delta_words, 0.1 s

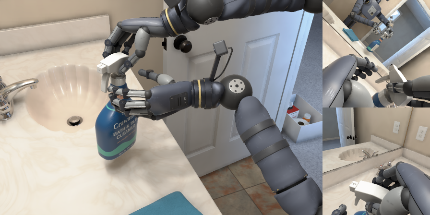R -97 366 643, -49 80 -35, -78 -23 58, 21, tips 16 27 124, 24 64 125, 4 62 125, -12 61 121, -27 58 109. L -68 394 614, -79 6 60, 60 0 80, 80, tips 15 1 124, 21 -95 125, 4 -95 125, -13 -95 122, -27 -92 108. Camera 663, 0 60 80, 100 0 0

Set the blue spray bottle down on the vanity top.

R right 2 down 21 tipright 1 close 15t505544478i495473488m500490496r501493497l500500500 L right 28 up 3 near 21 tipaway 0 open 1t500500500i500500500m500500500r500500500l499496498
